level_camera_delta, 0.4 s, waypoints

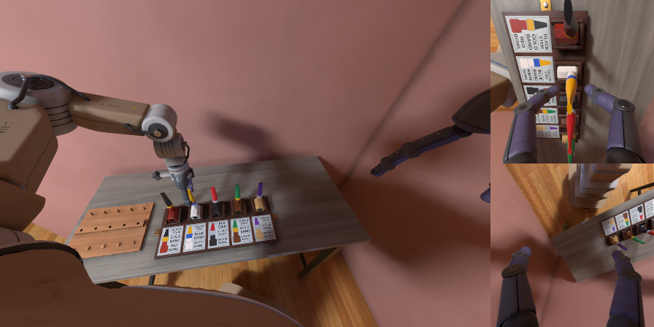R 295 202 161, 0 100 0, -94 0 34, 126, tips 0 -74 146, 0 74 147. L -205 519 345, 0 100 -2, -18 2 98, 39, tips 0 28 146, 0 -27 146. Base. Head 20 45. Camera 650, 0 71 70, 100 0 0

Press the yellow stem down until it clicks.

R500500500500500500500i500500500 L500519499501472501499t500500500i500500500 B500500500
